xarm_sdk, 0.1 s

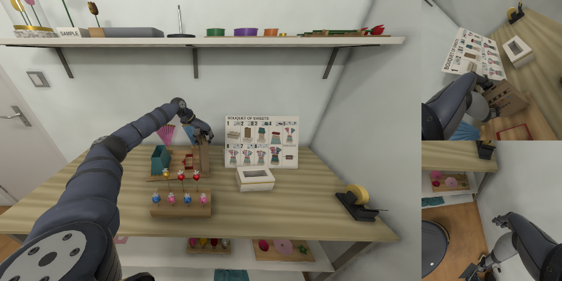R 331 -380 166, -41 11 -91, 88 -24 -42, 96, tips 15 -12 123, 21 106 124, 4 106 125, -13 107 122, -28 104 102. L 612 429 179, 1 1 -100, -72 69 0, 36, tips 15 -20 124, 24 -71 125, 7 -71 125, -10 -40 64, -22 -39 59. Base. Head 34 32. Camera 125 50 568, 71 48 -52, 56 -83 0
right.set_servo_cartesian([331.0, -380.1, 165.9, -155.1, 0.1, 74.9])
right.set_gripper_position(850)
right.move_thumb(14.9, -12.1, 123.1)
right.move_index(21.1, 105.7, 124.2)
right.move_middle(3.9, 106.3, 125.3)
right.move_ring(-12.5, 106.7, 121.6)
right.move_little(-28.2, 104.4, 102.2)
left.set_servo_cartesian([612.3, 428.8, 179.0, 179.8, 0.7, -134.0])
left.set_gripper_position(318)
left.move_thumb(15.3, -19.8, 124.3)
left.move_index(23.5, -70.7, 125.3)
left.move_middle(6.6, -70.7, 125.2)
left.move_ring(-9.8, -40.2, 64.4)
left.move_little(-21.5, -39.0, 58.5)
base.move(0.0, 0.0, 0.0)
head.move(34.2, 31.6)

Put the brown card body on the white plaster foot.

right.set_servo_cartesian([330.9, -380.1, 165.9, -155.1, 0.1, 74.9])
right.move_thumb(14.9, -12.0, 123.1)
left.set_servo_cartesian([612.3, 428.8, 179.4, 179.8, 0.7, -134.0])
left.set_gripper_position(177)
left.move_thumb(16.2, -39.7, 119.5)
left.move_index(22.6, -60.7, 123.3)
left.move_middle(5.5, -61.2, 122.2)
left.move_ring(-9.8, -40.2, 61.5)
left.move_little(-20.4, -39.5, 55.9)
head.move(34.0, 31.6)
